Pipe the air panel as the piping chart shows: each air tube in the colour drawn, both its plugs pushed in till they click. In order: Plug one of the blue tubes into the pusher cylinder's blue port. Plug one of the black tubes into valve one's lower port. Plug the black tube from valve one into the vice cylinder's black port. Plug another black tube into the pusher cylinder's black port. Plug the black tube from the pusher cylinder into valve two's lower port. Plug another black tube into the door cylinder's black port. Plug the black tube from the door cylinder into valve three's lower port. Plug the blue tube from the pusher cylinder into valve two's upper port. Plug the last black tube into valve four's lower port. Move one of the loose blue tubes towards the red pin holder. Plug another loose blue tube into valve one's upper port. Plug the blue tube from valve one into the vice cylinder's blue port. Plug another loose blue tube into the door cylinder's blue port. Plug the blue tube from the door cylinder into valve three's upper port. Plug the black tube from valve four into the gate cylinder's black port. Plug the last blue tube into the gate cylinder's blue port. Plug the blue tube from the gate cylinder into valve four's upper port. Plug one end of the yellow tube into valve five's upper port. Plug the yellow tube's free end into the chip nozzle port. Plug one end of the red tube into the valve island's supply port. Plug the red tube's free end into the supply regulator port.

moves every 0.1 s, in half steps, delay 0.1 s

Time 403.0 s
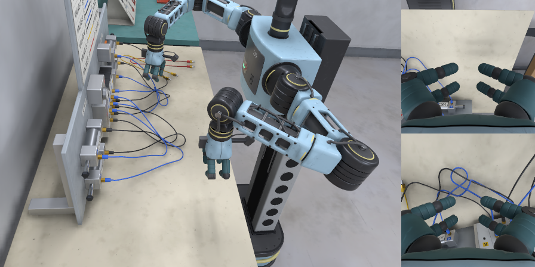C540 R473677538499600499474499404036t519474610i519526610m481526610r481474610e510613605 L525661402500600500512500401028t519522609i519478609m481478609r481522609e596621377

R502502570502610499500
R500500567502610499500
R500502567502608499500e538500531
R499500565502608499500
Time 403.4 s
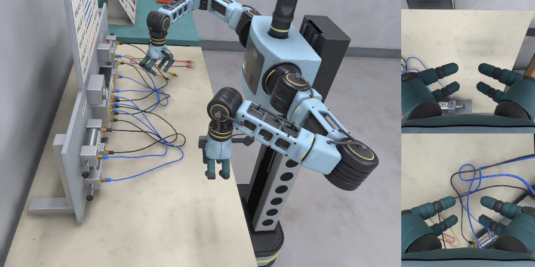C540 R473677551500600500415500447036t519474610i519526610m481526610r481474610e519615614 L525661402500600500512500401028t519522609i519478609m481478609r481522609e596621377

R499500565502608499500
R499500565500608500500
R499502565500608500500
R499502565500608500500
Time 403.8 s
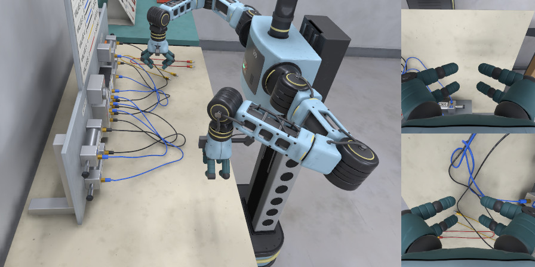C540 R473677563500600500400500509036t519474610i519526610m481526610r481474610e526616619 L525661402500600500512500401028t519522609i519478609m481478609r481522609e596621377

R497502567502608499500
R497500567503608500500
R499500565503608500500
R499500565503608500500
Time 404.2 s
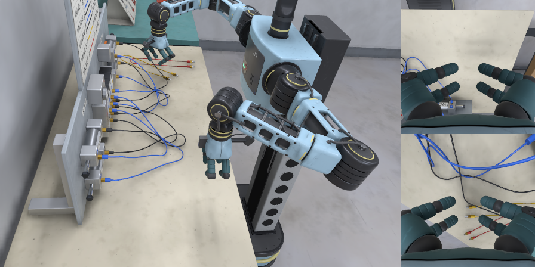C540 R472677574501600500426501568036t519474610i519526610m481526610r481474610e532618622 L525661402500600500512500401028t519522609i519478609m481478609r481522609e596621377

R500500564500608500500
R499502565500608500500
R499506565501608502500
R499514565503608500500
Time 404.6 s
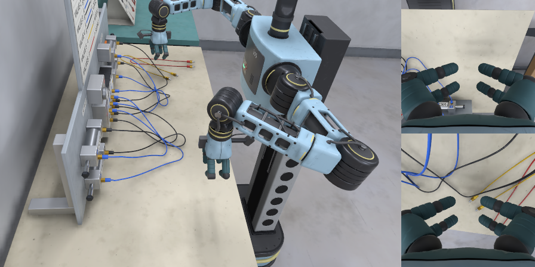C540 R471678585500600499483501598036t519474610i519526610m481526610r481474610e538619625 L525661402500600500512500401028t519522609i519478609m481478609r481522609e596621377

R499536562502602499500
R499558557502592499500
R502580537500562500500
R502588519501532502500
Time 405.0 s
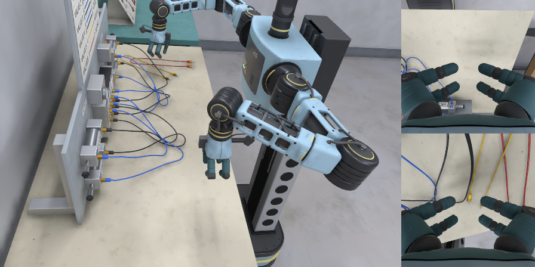C540 R471685596501600499541500591036t519474610i519526610m481526610r481474610e540621625 L525661402500600500512500401028t519522609i519478609m481478609r481522609e596621377

R502576506501510502500e489502499
R502554499
R502528499
hold
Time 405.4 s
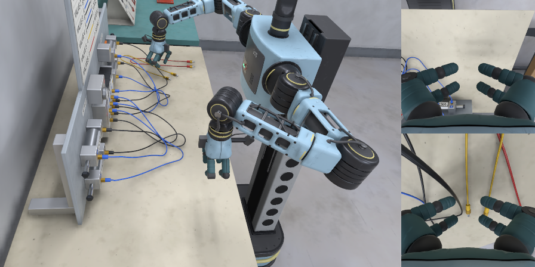C540 R471697597501600500549500587036t519474610i519526610m481526610r481474610e539622625 L525661402500600500512500401028t519522609i519478609m481478609r481522609e596620377

hold
hold
hold
R506486498t500505499i500495499m500495499r500505499
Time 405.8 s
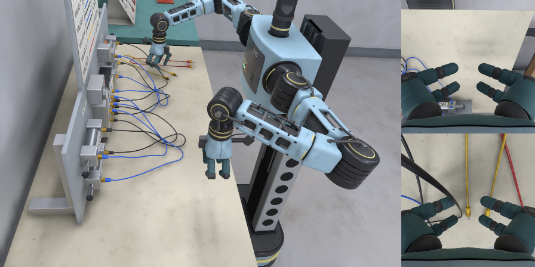C540 R471698597501600500549500587036t519474610i519526610m481526610r481474610e539622625 L525661402500600500512500401028t519522609i519478609m481478609r481522609e596620377

R509472495t500511499i500489499m500489499r500511499
R513460494
R515456493t500506499i500494499m500494499r500505499
R518466503t500501500i500499500m500499500
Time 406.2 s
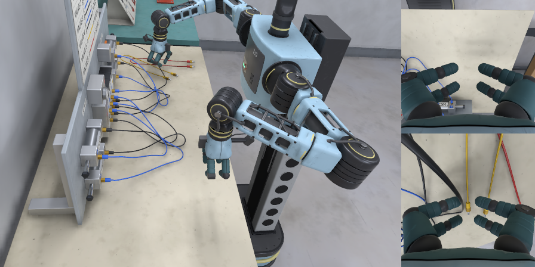C540 R472693596500600500549500587017t519484609i519517609m481517609r481483609e540621625 L525661402500600500512500401028t519522609i519478609m481478609r481522609e596620377

R521484514t500504497i500494496m500494496r500507496
R520508522500498500500t500502500i500497500m500497500r500503500
R518532522t500505497i500492496m500492496r500507496
R508552517501496502500t500499501i500501501m500501501r500499501
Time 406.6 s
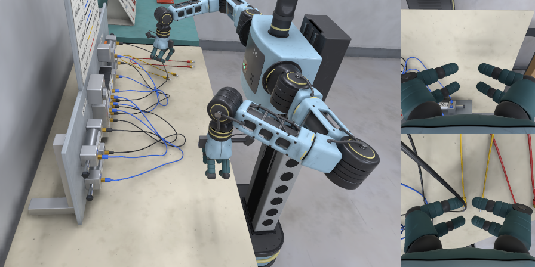C540 R475692599500600500548500588009t519487608i519512607m481512607r481488607e545621627 L525661402500600500512500401028t519522609i519478609m481478609r481522609e596620377

R499564511t500499501i500501502m500501502r500499502
R492566506t500498502
R490560503
R488544494t500500501
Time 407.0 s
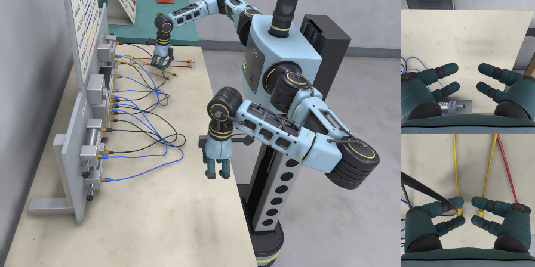C540 R474703601500600500547500588011t519486609i519513609m481513609r481487609e542623626 L525661402500600500512500401028t519522609i519478609m481478609r481522609e596620377

R489528486
R489514480t500501500
R490510478
R492512483
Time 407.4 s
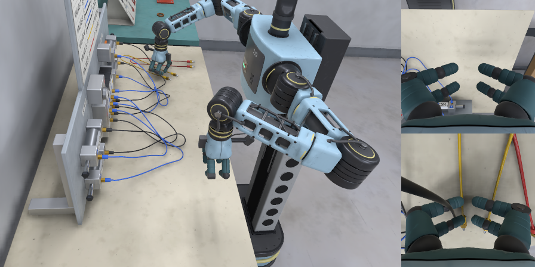C540 R472708598500600500547500588010t519487609i519513609m481513609r481487609e538623624 L525661402500600500512500401028t519522609i519478609m481478609r481522609e596620377

R496516488
R499520496
R500520497e488498497
Re490496498
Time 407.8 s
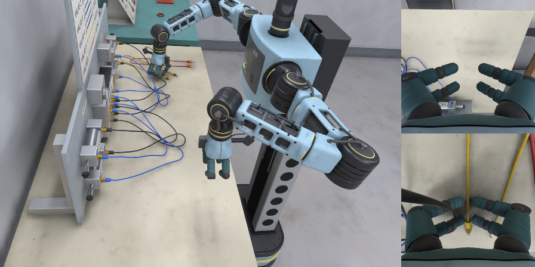C540 R471711596500600500547500588010t519487609i519513609m481513609r481487609e536624624 L525661402500600500512500401028t519522609i519478609m481478609r481522609e596620377

hold
Rm500501500r500499500
hold
Rt500499500i500501500
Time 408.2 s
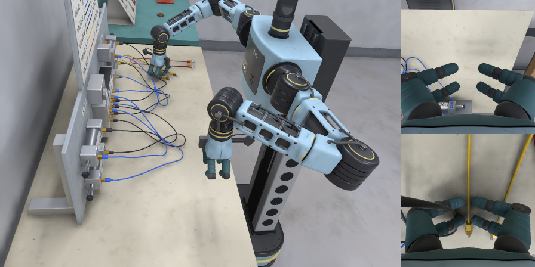C540 R471711596499600501547500588009t519487609i519513609m481513609r481487609e535623623 L525661402500600500512500401028t519522609i519478609m481478609r481522609e596621377

Rt500493500i500507500m500507501r500493501
R503498500499500498500t500482503i500518503m500518504r500482504
R503494500t500480504i500521504m500521504r500479504
R502490499t500483503i500518503m500519503r500481503
R500488497t500489502i500513502m500514502r500486502
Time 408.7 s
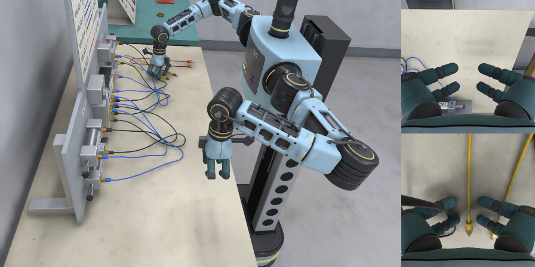C540 R471710596500600500547500588039t519473612i519527612m481527612r481473611e535623623 L525661402500600500512500401028t519522609i519478609m481478609r481522609e596621377

R498486494i500508501m500507501
R497484493t500497500i500502500m500501500r500493501
R495488491t500501500i500499500m500499500r500499500
R495490491t500504499i500493498m500493498r500507498
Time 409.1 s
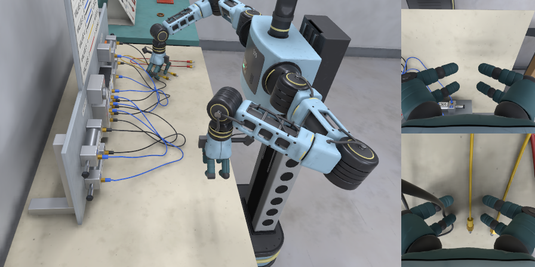C540 R471708595500600500547500588042t519471613i519529613m481529613r481470614e535623623 L525661402500600500512500401028t519522609i519478609m481478609r481522609e596621377

R498494494t500508497i500489496m500489496r500512495
R499494496t500509496i500488494m500488494r500513494
Rt500505497i500493496m500493496r500507496
R502492499t500507495i500493495m500493495r500507495
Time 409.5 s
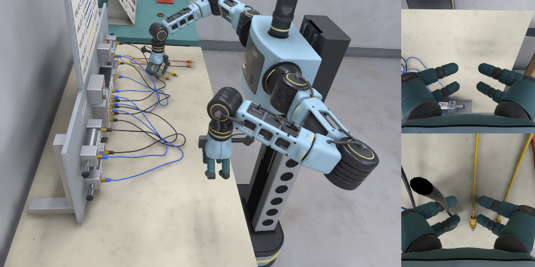C540 R470707594500600500547500588024t519479610i519519609m481519609r481482609e534623623 L525661402500600500512500401028t519522609i519478609m481478609r481522609e596621377

R503484500t500493502i500510503m500510503r500490503
R503472500t500491504i500512505m500512505r500488505
R507460499i500511505r500489505
R510450497
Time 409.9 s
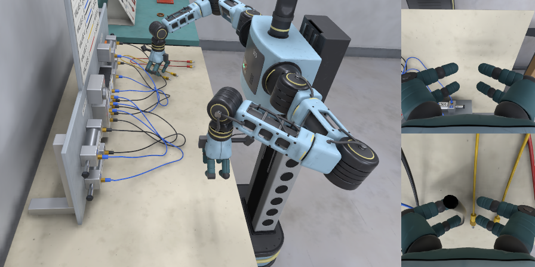C540 R470704594500600500547500588035t519474612i519525611m481525611r481475611e536622624 L525661402500600500512500401028t519522609i519478609m481478609r481522609e596621377

R515444496
R519444495
R522450495
R523460494
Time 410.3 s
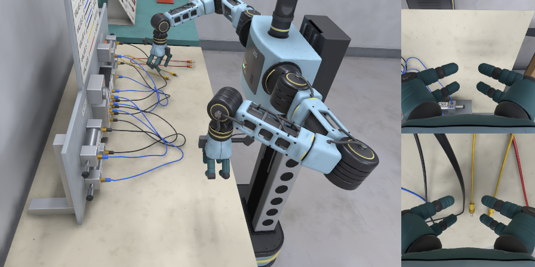C540 R473695593500600500547500588040t519472613i519528612m481528612r481472612e541621625 L525661402500600500512500401028t519522609i519478609m481478609r481522609e596621377

R517474496
hold
hold
hold
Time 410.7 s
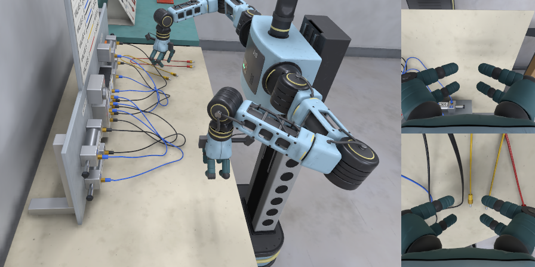C540 R475691593500600500547500588040t519472613i519528612m481528612r481472612e542621626 L525661402500600500512500401028t519522609i519478609m481478609r481522609e596621377

R506498508t500503497i500497497m500497497r500503497
R512498518t500509497i500491497m500491497r500509497
R517498527t500509497i500491497m500491497r500509497
R518502532t500509499i500491499m500491499r500509499
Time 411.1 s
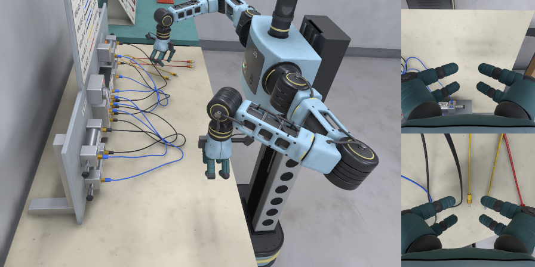C540 R476690595500600500547500588029t519477610i519523610m481523610r481477610e545622627 L525661402500600500512500401028t519522609i519478609m481478609r481522609e596621377

R511514527i500494499m500494499
R505526519t500505500i500495500m500495500r500505500
R497538512t500502498i500497498m500497498r500503498
R493544511t500507495i500490493m500490493r500511493
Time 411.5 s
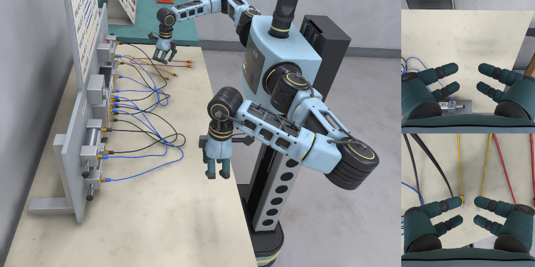C540 R477693599500600500547500588014t519485609i519515609m481516609r481485609e546622627 L525661402500600500512500401028t519522609i519478609m481478609r481522609e596621377

R491548508t500502499i500496498m500496498r500504498
R489548509500500500500t500505497i500492495m500492495r500508495
R488544504t500498503i500503504m500503504r500496504
R487540500
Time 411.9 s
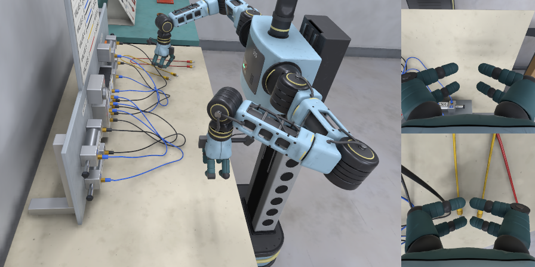C540 R475702600501600500547500588002t519490606i519508605m481509605r481492605e542623626 L525661402500600500512500401028t519522609i519478609m481478609r481522609e596621377

R488530492r500495504
R489520486
R489512480
R489508480
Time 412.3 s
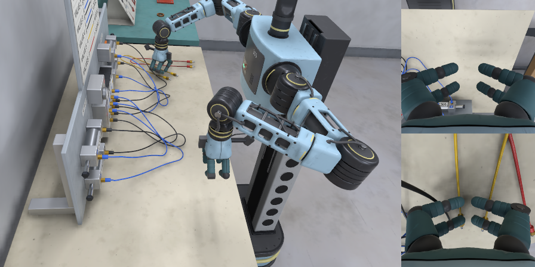C540 R473707599501600500547500588009t519487609i519513609m481513609r481487609e538623625 L525661402500600500512500401028t519522609i519478609m481478609r481522609e596621377

R492510483
R495516491
R499520496e485496497
R502520499
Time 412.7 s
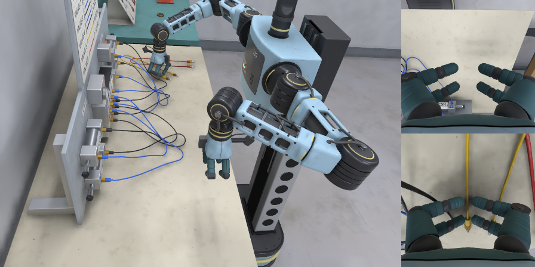C540 R472710596501600500547500588009t519487609i519513609m481513609r481487609e535624624 L525661402500600500512500401028t519522609i519478609m481478609r481522609e596621377

R502512499
R503506500
Ri500501500
hold
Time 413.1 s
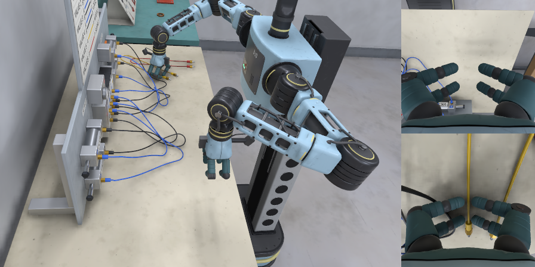C540 R471711596500600500547500588009t519487609i519513609m481513609r481487609e535623623 L525661402500600500512500401028t519522609i519478609m481478609r481522609e596621377

hold
Rt500499501i500501501
R503506500t500504501i500496501m500495501r500505501
R503508500500498500500m500495500
Rt500505500i500495500m500495500r500505500
R503508503t500505500i500495500m500495500r500505500
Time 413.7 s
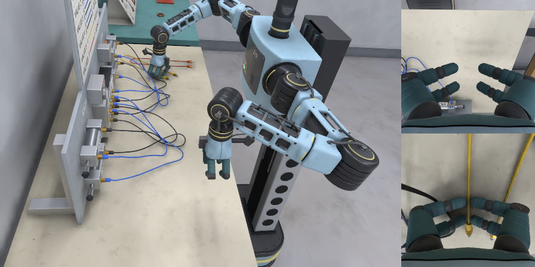C540 R471711596500600500547500588002t519491609i519510609m481509609r481491609e535623623 L525661402500600500512500401028t519522609i519478609m481478609r481522609e596621377

R503508503t500505501i500496501
Ri500496501m500496501r500505501
Rt500501500i500499500m500499500r500501500
Rt500506494i500490492m500490492r500510492
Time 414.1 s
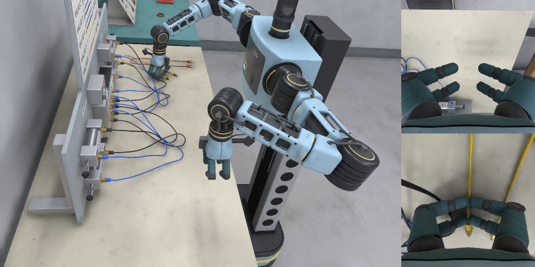C540 R471711596500600500546500589000t519494610i519508610m481508610r481493610e535623623 L525661402500600500512500401028t519522609i519478609m481478609r481522609e596621377

Rt500512489i500482484m500482484r500517484
Rt500515485i500478477m500478477r500521477
Rt500514487i500479479m500479479r500520479
Rm500480480
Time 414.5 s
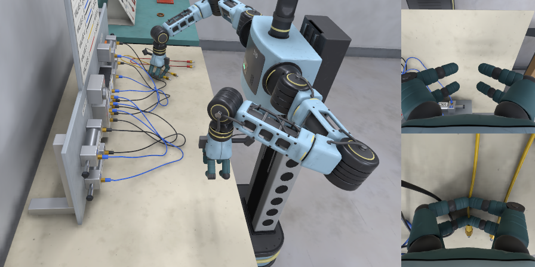C540 R471712596500600500546500589000t519495608i519506608m481505608r481495608e535623623 L525661402500600500512500401028t519522609i519478609m481478609r481522609e596621377

Ri500480480
R503504500
R502500499
R502494499
R502484499
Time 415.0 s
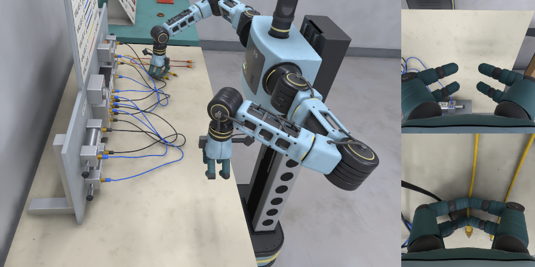C540 R471711596500600500546500589000t519495608i519506608m481505608r481495608e535623623 L525661402500600500512500401028t519522609i519478609m481478609r481522609e596621377

R506464501500498500500
R514436504500496500500
R522406508500490500500
R530380512500486500500
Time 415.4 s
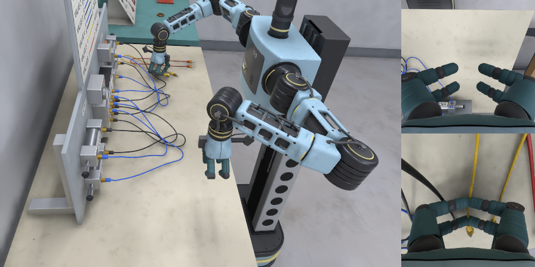C540 R472704596500600500545500589000t519495608i519506608m481504607r481495608e540622625 L525661402500600500512500401028t519522609i519478609m481478609r481522609e596621377

R535370505500470500500
R541372490500450497500
R542392472500426497500
R538416454500408497500
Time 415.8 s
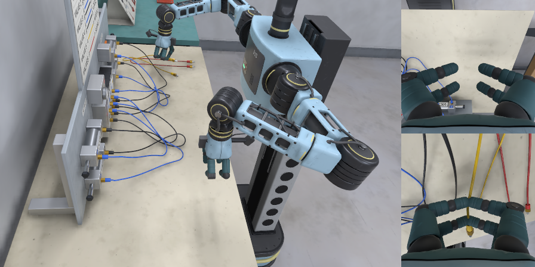C540 R478683597499600500526500597000t519495608i519506608m481504608r481495608e549622628 L525661402500600500512500401028t519522609i519478609m481478609r481522609e596621377

R533444442500396497500r500519480
R530462435500390497500
R529474431499388498500
R526480430499388498500
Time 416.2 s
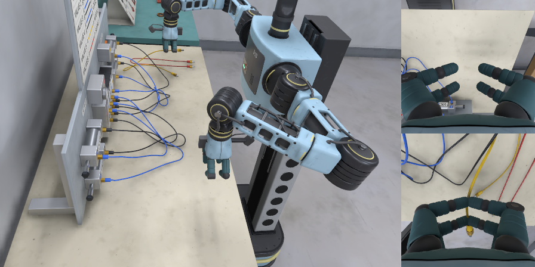C540 R484673587500600500466500594000t519495608i519506608m481504608r481495608e548621627 L525661402500600500512500401028t519522609i519478609m481478609r481522609e596621377

R523486430499388498500
R521488430500388497500
R516492431500388497500
R509494431502388499500e452480485 Le499500498
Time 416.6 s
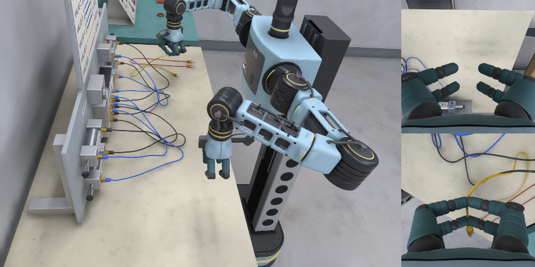C540 R488670575501600501415500552000t519495608i519506608m481504608r481495608e542619626 L525661402500600500512500401028t519522609i519478609m481478609r481522609e596621377

R502498432502388499500e444478478
R497500433503388500500e440476474 Le499498498
R492506432503388500500e437480469
R486508434504390502500e437480466
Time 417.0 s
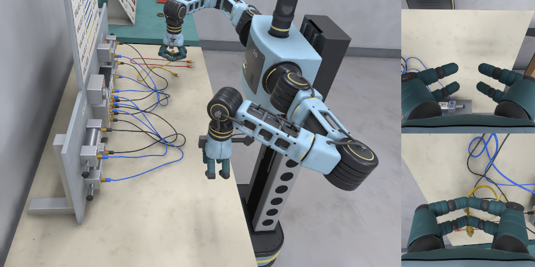C540 R488670563500600503401500487000t519495608i519506608m481504608r481495608e532616622 L525661402500600500512500401028t519522609i519478609m481478609r481522609e596621377

R480512434504390502500e437480463
R479514435504390505500
R476516435504388505500
R472514436502388506500
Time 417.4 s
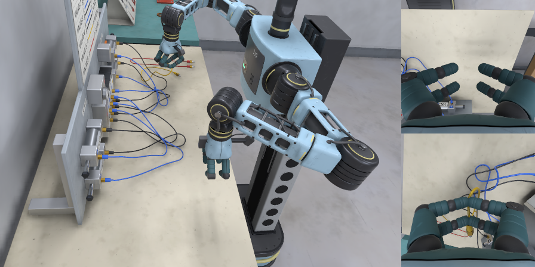C540 R484673551496600505430501428000t519495608i519506608m481505608r481495608e521613615 L525661402500600500512500401028t519522609i519478609m481478609r481522609e596621377

R464518436501390507500
R453524438499394508500e453500458
R432534444499410508500e451504452
R405544455499436506500e448506444
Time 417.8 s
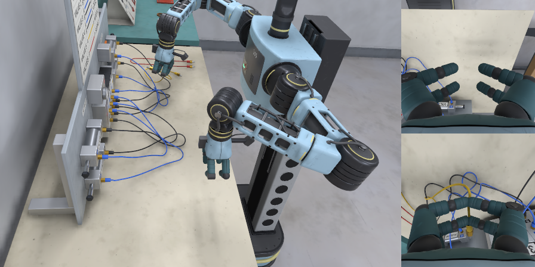C540 R477676540490600501489500401000t519495608i519505607m481505608r481495608e512613607 L525661402500600500512500401028t519522609i519478609m481478609r481522609e596621377

R391552470498462504500
R393552481
R413548490
R441538496
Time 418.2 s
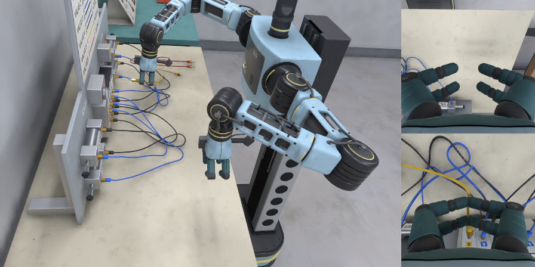C540 R459685534490599499512500401000t519495608i519505607m481504608r481495608e504616597 L525661402500600500512500401028t519522609i519478609m481478609r481522609e596621377

R466524499500502503500
hold
R494502502
R500500503
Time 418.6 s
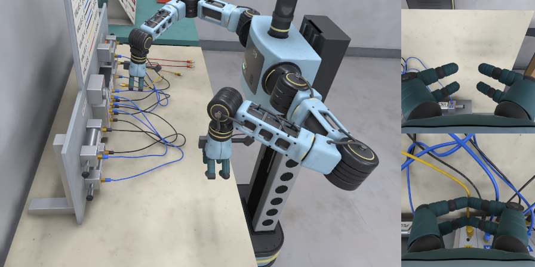C540 R453689533489599499512500401000t519495608i519505607m481504608r481495608e502618595 L525661402500600500512500401028t519522609i519478609m481478609r481522609e596621377

hold
hold
hold
hold
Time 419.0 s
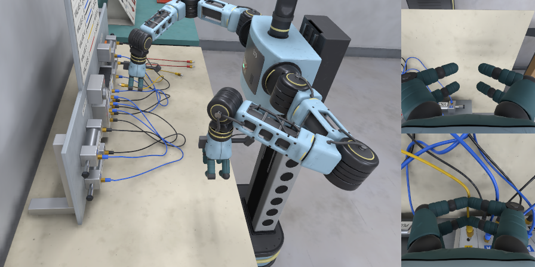C540 R452689533488599499512500401000t519495608i519505607m481504608r481495608e503618595 L525661402500600500512500401028t519522609i519478609m481478609r481522609e596621377

R503498503
hold
hold
hold
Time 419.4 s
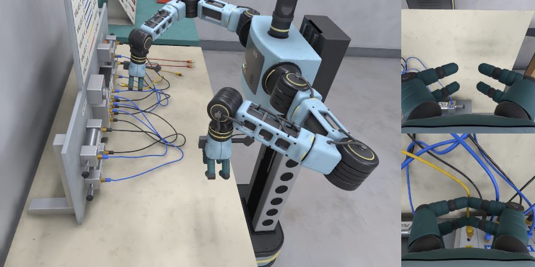C540 R453689533488599499511500401000t519495608i519505607m481504608r481495608e503618595 L525661402500600500512500401028t519522609i519478609m481478609r481522609e596621377

hold
hold
hold
hold
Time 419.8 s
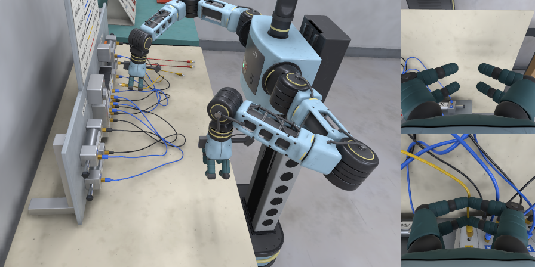C540 R453689533488599499511500401000t519495608i519505607m481504608r481495608e503618595 L525661402500600500512500401028t519522609i519478609m481478609r481522609e596621377

hold
hold
hold
hold
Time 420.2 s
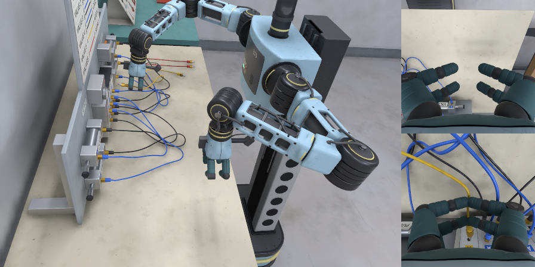C540 R453689533488599499511500401000t519495608i519505607m481504608r481495608e503618595 L525661402500600500512500401028t519522609i519478609m481478609r481522609e596621377

hold
hold
hold
hold
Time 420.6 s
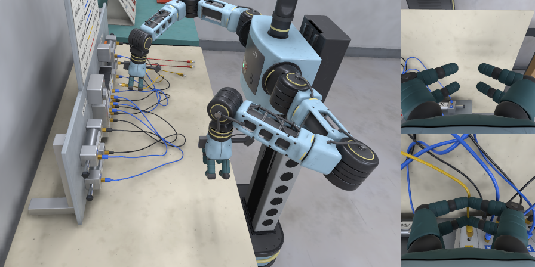C540 R453689533488599499511500401000t519495608i519505607m481504608r481495608e503618595 L525661402500600500512500401028t519522609i519478609m481478609r481522609e596621377

hold
hold
hold
hold
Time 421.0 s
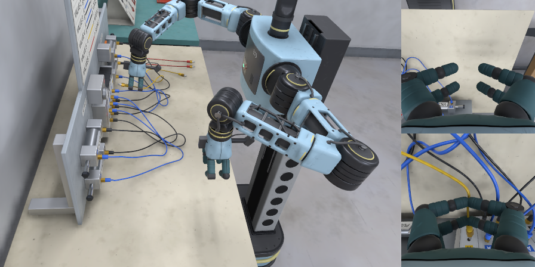C540 R453689533488599499511500401000t519495608i519505607m481504608r481495608e503618595 L525661402500600500512500401028t519522609i519478609m481478609r481522609e596621377

hold
hold
hold
hold
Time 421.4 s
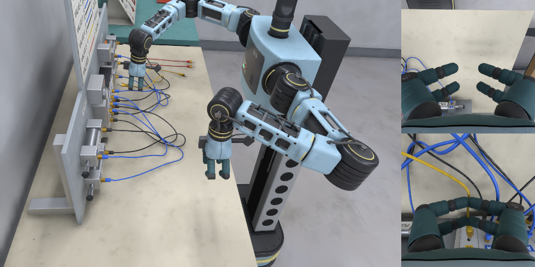C540 R453689533488599499511500401000t519495608i519505607m481504608r481495608e503618595 L525661402500600500512500401028t519522609i519478609m481478609r481522609e596621377

hold
hold
R495502504501500494500
R487504506501500489500
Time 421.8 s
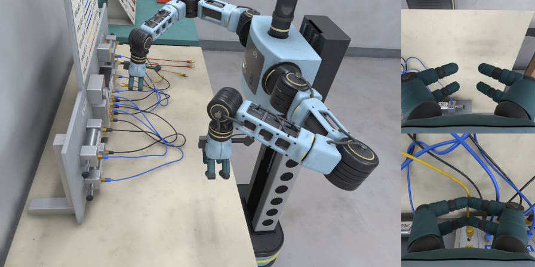C540 R453689533488599499511500401000t519495608i519505607m481504608r481495608e503618595 L525661402500600500512500401028t519522609i519478609m481478609r481522609e596621377

R480504503501500489500
R478502502
R482500499
R483498498500500500500
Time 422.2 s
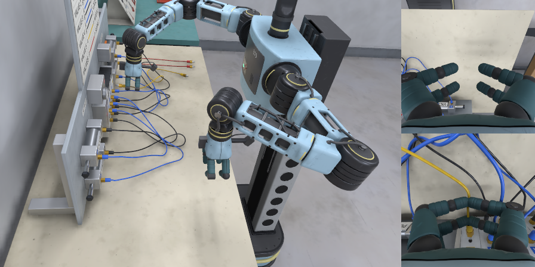C540 R449690534495600499512500401000t519495608i519505607m481504608r481495608e501619591 L525661402500600500512500401028t519522609i519478609m481478609r481522609e596621377

R485494497
R485492497
R490494498
hold
